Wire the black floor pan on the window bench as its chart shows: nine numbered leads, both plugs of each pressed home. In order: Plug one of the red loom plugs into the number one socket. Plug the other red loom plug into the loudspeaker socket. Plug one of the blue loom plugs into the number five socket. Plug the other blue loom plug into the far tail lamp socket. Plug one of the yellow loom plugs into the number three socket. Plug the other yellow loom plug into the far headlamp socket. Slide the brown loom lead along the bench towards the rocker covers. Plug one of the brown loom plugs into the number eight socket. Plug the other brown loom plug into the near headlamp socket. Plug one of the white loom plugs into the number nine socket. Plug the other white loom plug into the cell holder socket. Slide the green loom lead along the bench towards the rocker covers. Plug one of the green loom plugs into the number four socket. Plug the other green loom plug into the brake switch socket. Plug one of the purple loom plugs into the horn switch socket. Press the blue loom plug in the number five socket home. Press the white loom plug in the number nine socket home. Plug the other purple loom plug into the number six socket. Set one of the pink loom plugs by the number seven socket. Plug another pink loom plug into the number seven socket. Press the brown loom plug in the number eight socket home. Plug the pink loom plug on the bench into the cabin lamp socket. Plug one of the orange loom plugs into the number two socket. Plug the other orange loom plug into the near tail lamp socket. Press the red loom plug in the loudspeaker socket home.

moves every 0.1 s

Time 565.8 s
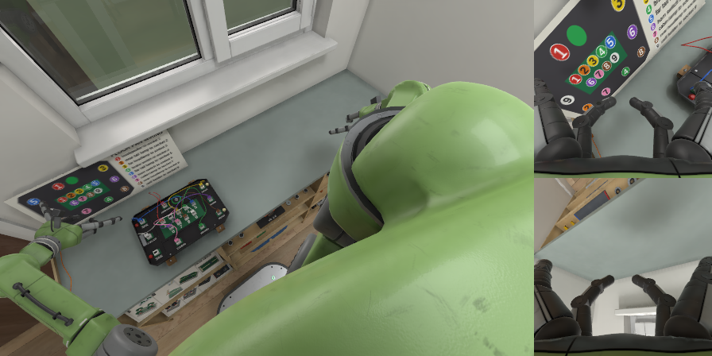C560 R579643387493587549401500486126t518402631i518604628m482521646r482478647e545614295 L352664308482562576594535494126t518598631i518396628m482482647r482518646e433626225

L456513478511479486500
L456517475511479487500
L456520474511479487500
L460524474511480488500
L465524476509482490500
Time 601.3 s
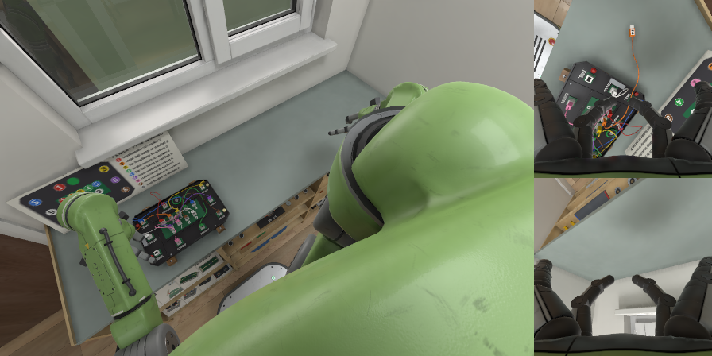C560 R579644387493587549401500486126t518402631i518604628m482521646r482478647e544614295 L392664289474596498411476539126t518599631i518396628m482484647r482516647e447625226

L483500484484521504500
L483503484484521504500
L484507484485521504500
L484513484485522504500
L485519484485521504500
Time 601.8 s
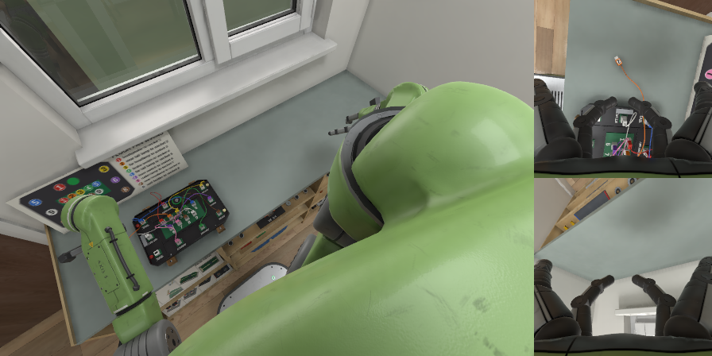C560 R579644387493587549401500486126t518402631i518604628m482521646r482478647e544614295 L383669279463591482437490577126t518599631i518396628m482484647r482516647e446629227

L486525485486519504500
L488529487488517503500
L491529491491513503500
L495525494494509502500
L498519496497505502500
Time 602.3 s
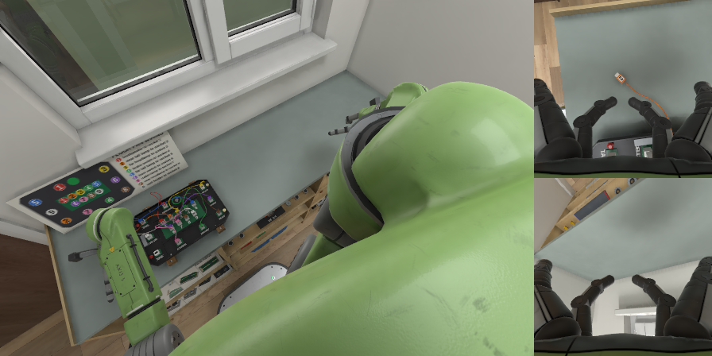C560 R579644387493587549401500486126t518402631i518604628m482521646r482478647e545614295 L379681275456587477455501589126t518599631i518396628m482484647r482516647e447633225

L500512498
L500506499
hold
L500500499
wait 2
L500494499
